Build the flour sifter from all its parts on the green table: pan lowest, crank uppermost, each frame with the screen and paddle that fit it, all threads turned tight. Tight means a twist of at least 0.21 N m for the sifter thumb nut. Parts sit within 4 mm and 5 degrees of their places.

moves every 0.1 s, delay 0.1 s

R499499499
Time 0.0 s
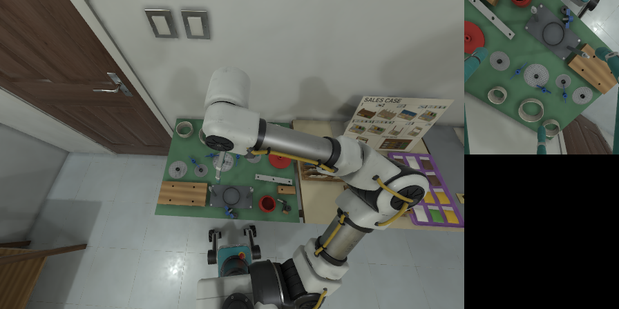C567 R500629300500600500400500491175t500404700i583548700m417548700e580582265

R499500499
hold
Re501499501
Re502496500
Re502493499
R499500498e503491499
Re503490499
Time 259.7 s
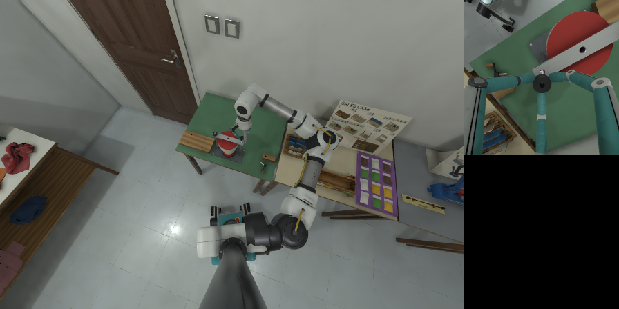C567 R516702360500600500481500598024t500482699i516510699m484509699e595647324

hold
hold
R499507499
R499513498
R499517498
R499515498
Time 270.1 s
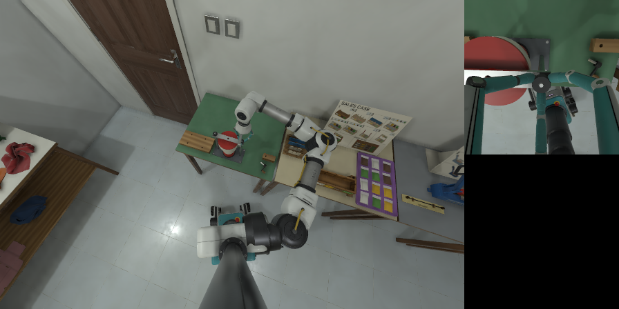C567 R516713360500600500559500419023t500482698i515509699m484508699e596651324

R500498499501580500500
R500498499500580500500
R500498499500580500500
R500498499500580500500e502498499
R500498499500580500500
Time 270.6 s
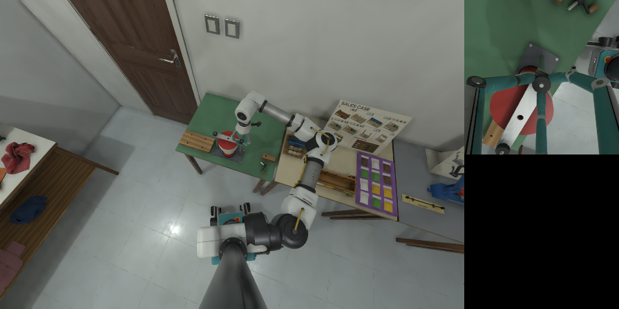C567 R516713360500600500454500411023t500482698i515509699m484509699e596651324

R499498499500579500500
R500499499500578500500
R500498499500573500500
R500498499500553500500
hold
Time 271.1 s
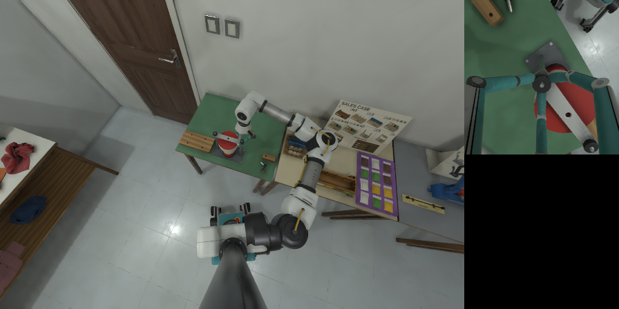C567 R516713360500600500400500500023t500482698i515509699m484509699e596650324

hold
hold
R500498499500501499500
hold
hold
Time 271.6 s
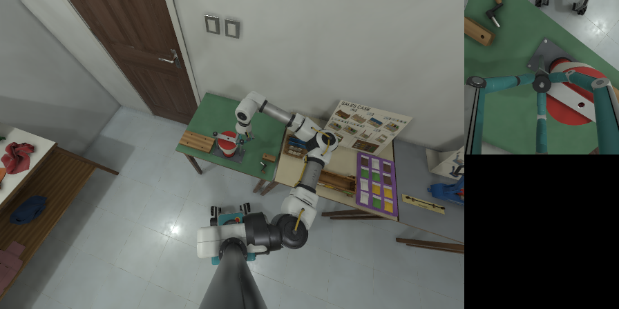C567 R516713360500600500403499526023t500482698i516509699m485509699e596650323

Rt500519494i472485487m527483487
Rt500509498i485492495m514491495
Rt500499500i500500501m500500501
R500497499500486500500i501500500m499500500
R499498499500462500500t500499499i501501499m499500499e502499499
R499498498500440500500t500498500i501500499m499500499
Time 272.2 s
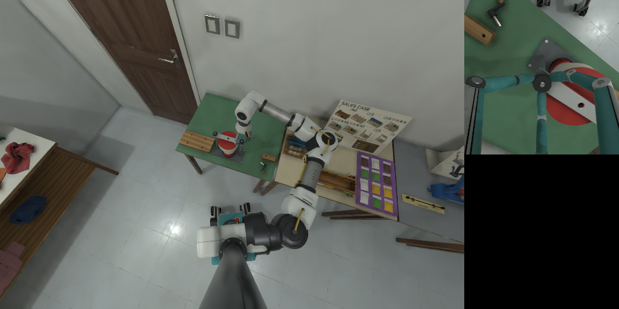C567 R516712360500600500402500520027t500481698i518511700m483510700e596650324

R499499498500427500500t500497500i501500500m498501500
R499499498500422499500i501500500m499502500
R499499499500420499500t500501500
R499499499500420500500
R499499499500420500500t500500501i502501500m498501500e502501499
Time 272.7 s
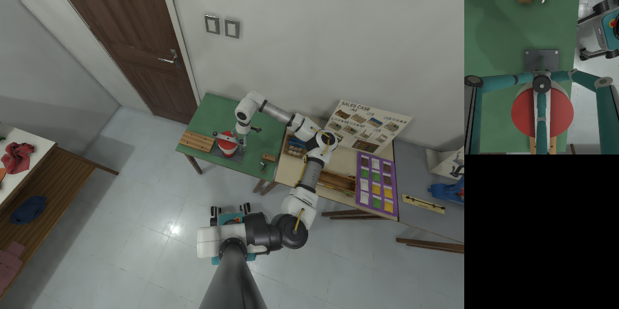C567 R516712360500600500431500428031t500479698i519511699m481511699e596650324

R499499499500420500500t500497501
R499498499501420500500
R498498499501420500500t500498500
R499499498500420500500t500498500i501500500
R499499498500420500500
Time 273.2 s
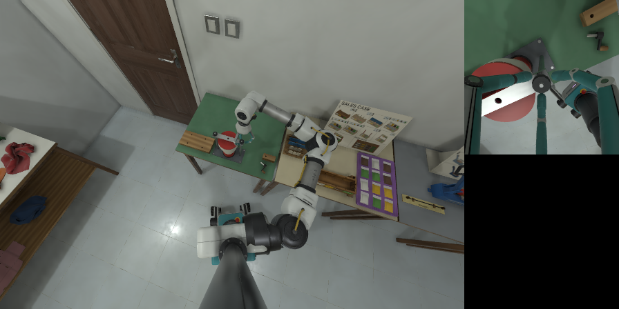C567 R516712360500600500535500406036t500476699i521512699m479512699e596650324

R499499499500420500500t500499501e502501499
R499499499500420500500
R499499499500420500500
R499499499500420500500
R499499499500420500500
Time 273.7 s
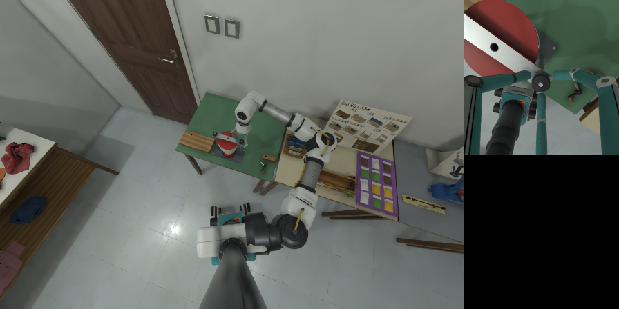C567 R516712360500600500599500490037t500475700i522512699m479512699e596651324

R499499499501420500500
R499499498501420500500e501499499
R499498498501420500500
R499498499500420499500
R499499499500420499500
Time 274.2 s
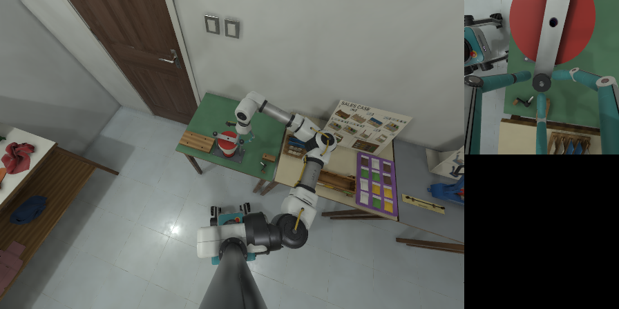C567 R516712360500600500553500585037t500475700i522512699m479512699e596651324

R499499499500420499500
R499499499500420500500
R499498499500420500500
R499499499500433500500
R499499499500457500500
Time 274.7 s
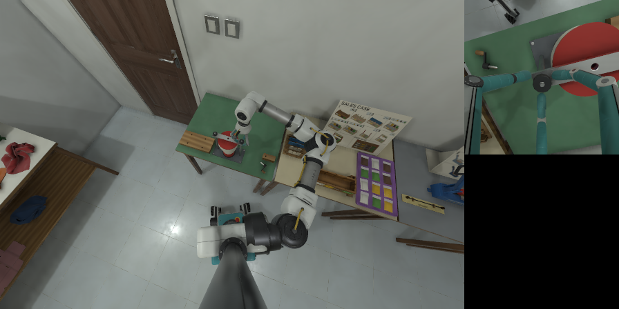C567 R516712360500600500447500585037t500475700i522512699m479512699e596652324

hold
hold
R499499499500498499500
hold
hold
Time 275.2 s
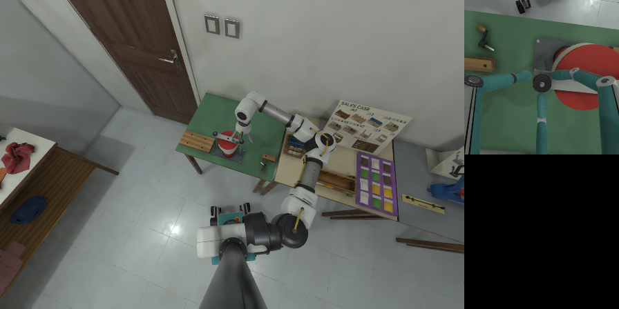C567 R516712360500600500426500568037t500475700i522512699m479512699e596653324

Rt500503500i498499500m502499500
R499500499500501500500t500505500i496498500m504498500
R499500499500503500500t500505500
R499500499500508500500t500504500i496498500m504498500
R499499499500528500500t500504499i496498499m504498499
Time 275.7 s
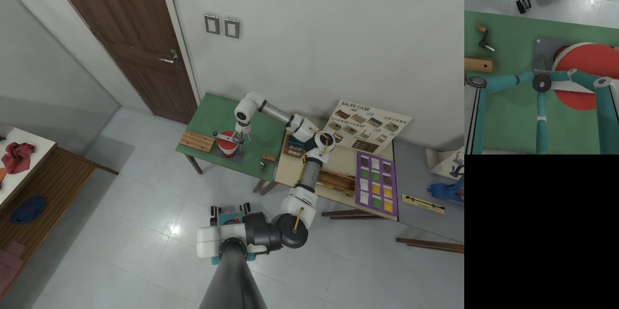C567 R516713360500600500427500569028t500480700i518510699m482510699e595653324

R499499499500551500500t500512496i486492495m513492495e502498499
R499499499500569500500t500515495i481490493m518489493
R499499499501577500500i482491494m516489494
R499498499501579500500t500513496m515490494
R499498499501579500500t500514495i481491493m516489493
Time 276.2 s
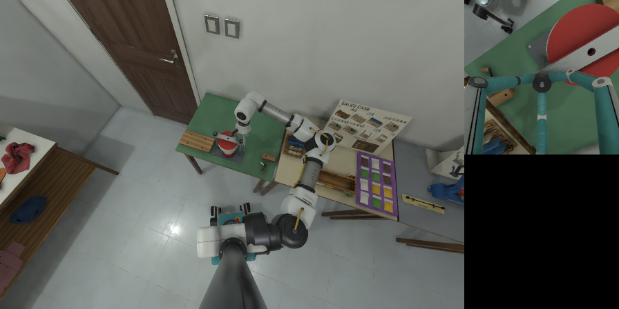C567 R516713360500600500495500600024t500482699i517509699m485510698e595652324

R499498499500580500500t500516494i479490492m518488492
R499499499500580500500t500517494i478489492m519487492e502498499
R499499499500580500500t500518494i477489491m520486492
R499498499501580500500t500519494i476488490m522486491
R500498499501580500500
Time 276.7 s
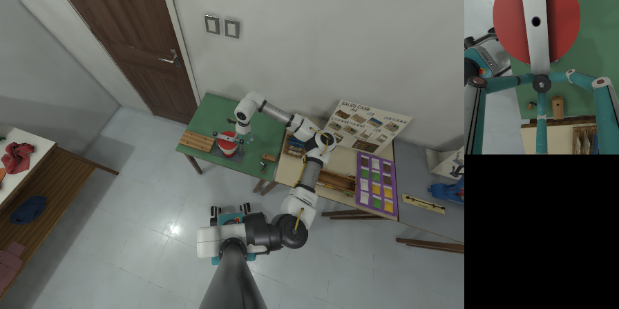C567 R516713360500600500587500549023t500482699i516509699m485509698e595651324

R500498499501580500500t500518494
R500498499500580500500i477488491m522486491
R500498499500580500500
R500499499500580500500e502499499
R500499499500580500500
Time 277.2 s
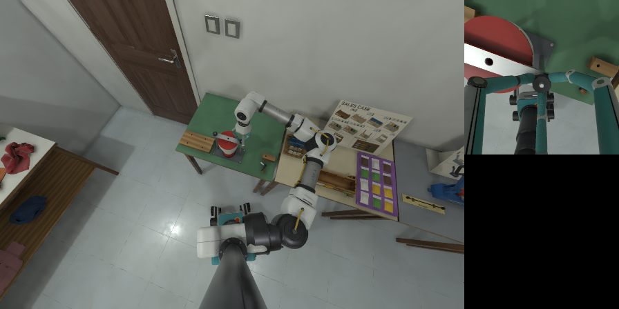C567 R516713360500600500582500443023t500482699i516509699m484509699e596652324

R500498499500580500500
R500498499500580500500
R500498499500580500500
R500499498500580500500e501497499
R499499498500580500500
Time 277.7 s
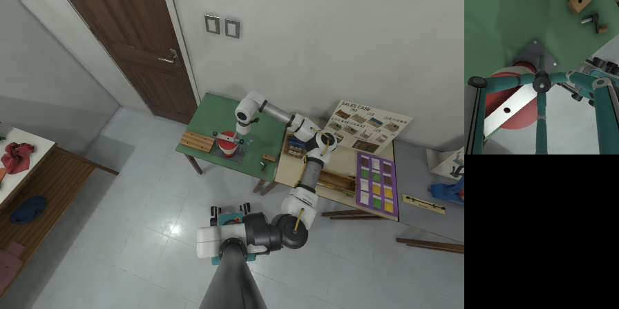C567 R516712360500600500486500401023t500483698i516509699m484509699e596651324

R499498498500580500500
R499498499500580500500t500517495i479488492m522487491
R499498499500579500500
R499498499500578500500
R499499498500574500500
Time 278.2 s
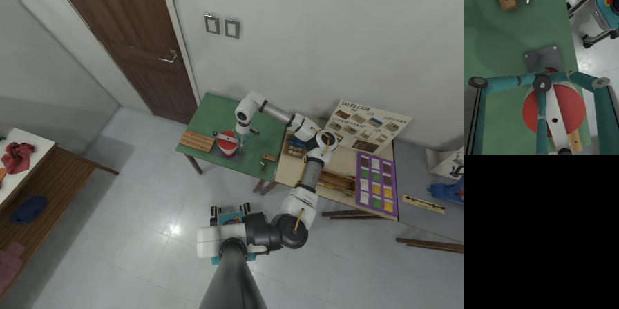C567 R516713360500600500405500469023t500483699i516509699m485510699e596650324

R499499498500553500500t500515495i479489492m519487492
R499499498500530500500t500514495m518487492
R499498499i480490492
hold
hold
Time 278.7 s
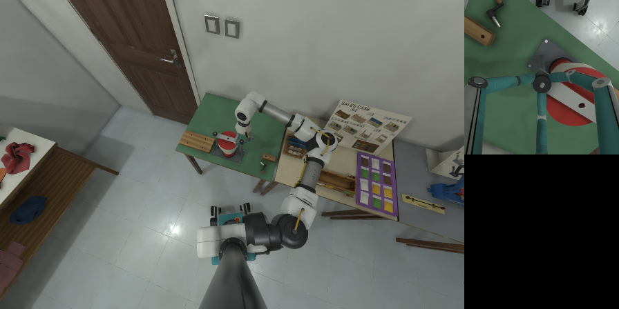C567 R516713360500600500403500526024t500483698i516510699m484509699e596650324

Rt500516495i478488491m521487491
Rt500508498i489494496m511493496
Rt500500499i500500501m500500501
R499497499500487500500t500499500i501501500m499500500
R499498499500463500500t500499500i501501500m499501500e502498499
R499498499500441499500t500498500i501501499m498501499
R499499499500427499500t500498500i502501500
